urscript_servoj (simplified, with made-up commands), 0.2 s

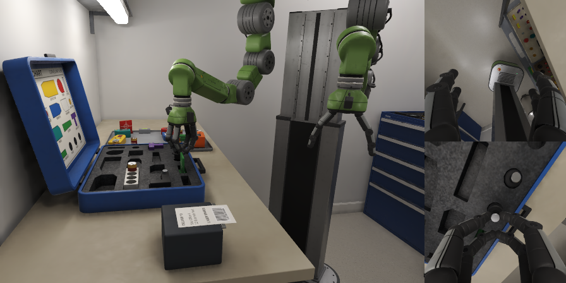R joints 8 -15 49 76 124 142 -51, 460 -249 940, 0 0 -100, -98 21 0, 10, tips 18 -13 146, 18 14 146, -18 6 143, -18 -6 143. L joints 6 -48 83 82 70 -159 164, 370 230 1026, 0 0 -100, 19 -98 0, 126, tips 18 74 147, 18 -74 147, -18 -74 147, -18 74 147. Torso joints 815. Base. Camera 1179 376 1225, -79 -55 -26, -58 82 3
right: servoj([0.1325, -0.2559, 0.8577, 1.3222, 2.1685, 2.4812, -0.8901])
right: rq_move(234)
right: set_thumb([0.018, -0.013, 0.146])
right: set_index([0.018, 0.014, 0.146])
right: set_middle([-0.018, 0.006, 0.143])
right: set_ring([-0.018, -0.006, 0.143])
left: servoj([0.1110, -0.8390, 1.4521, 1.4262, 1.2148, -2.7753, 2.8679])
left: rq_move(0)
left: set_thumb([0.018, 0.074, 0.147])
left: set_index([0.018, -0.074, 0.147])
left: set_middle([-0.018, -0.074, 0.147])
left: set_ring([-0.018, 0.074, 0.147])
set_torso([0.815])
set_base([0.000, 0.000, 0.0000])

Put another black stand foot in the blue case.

right: servoj([0.1317, -0.2552, 0.8545, 1.3238, 2.1709, 2.4780, -0.8866])
right: rq_move(255)
right: set_thumb([0.018, -0.001, 0.142])
right: set_index([0.018, -0.003, 0.140])
right: set_middle([-0.018, -0.002, 0.139])
right: set_ring([-0.018, 0.003, 0.139])
set_base([0.000, 0.000, 0.0001])
